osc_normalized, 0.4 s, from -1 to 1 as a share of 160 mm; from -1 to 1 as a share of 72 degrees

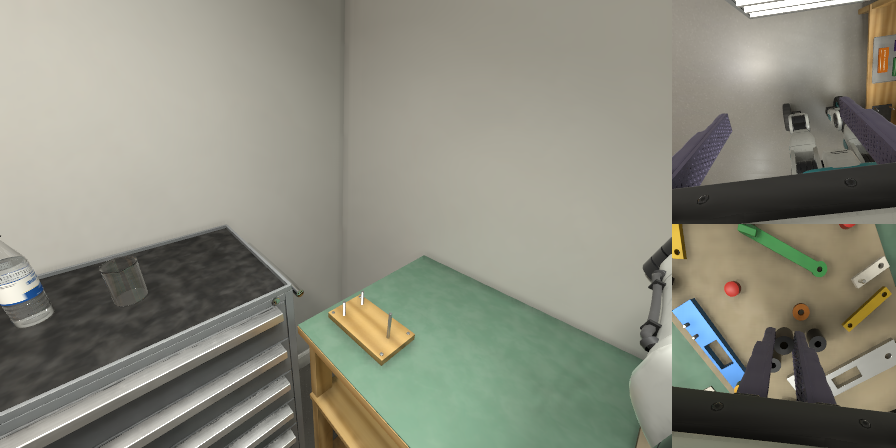R -186 -692 60, 0 0 -100, -62 -78 0, 21. L 409 163 316, 0 0 -100, 0 -100 0, 128. Base. Head -40 25. Camera 141 -59 554, 70 -58 -42, -64 -77 0

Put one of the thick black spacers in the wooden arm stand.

[0.271, 0.093, 0.175, -0.001, 0.000, -0.047, 0.99, 0.000, 0.000, 0.000, 0.000, 0.000, 0.000, -1.00, 0.000, 0.000, 0.000, 0.000, 0.000]
